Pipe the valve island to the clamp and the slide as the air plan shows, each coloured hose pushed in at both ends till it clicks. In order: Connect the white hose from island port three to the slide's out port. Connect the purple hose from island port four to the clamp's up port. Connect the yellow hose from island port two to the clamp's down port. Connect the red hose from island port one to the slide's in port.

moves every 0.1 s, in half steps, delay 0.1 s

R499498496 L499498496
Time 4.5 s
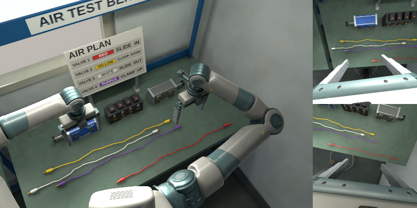C555 R545754411500600500583500556128e617723385 L433762386500600500583500556128e369691330

B499497500
B497490499
B495480497
B492470495
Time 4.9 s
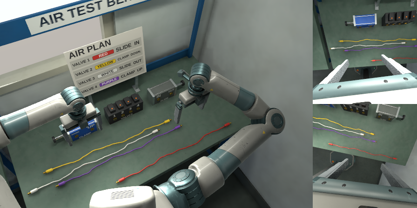C555 R548753412501600500583500556128e621722385 L437762387500600500583500556128e374691332

B490461494
L508498501 B487454494
B486448493
B485444492
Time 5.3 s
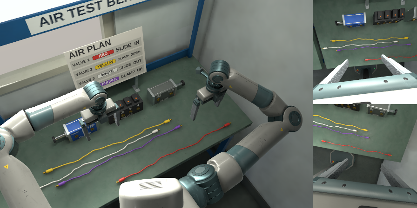C555 R571754418500600500584500554128e642722389 L459762395500600500584500554128e394691340

B484441492
B483440492
B484441492
B485444492
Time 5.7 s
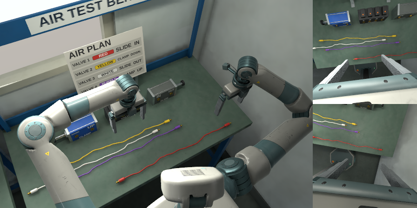C555 R596754423500600500585500552128e663723393 L483762403500600500585500553128e413691348

B486449492
B487455493
B490462494
B492470496
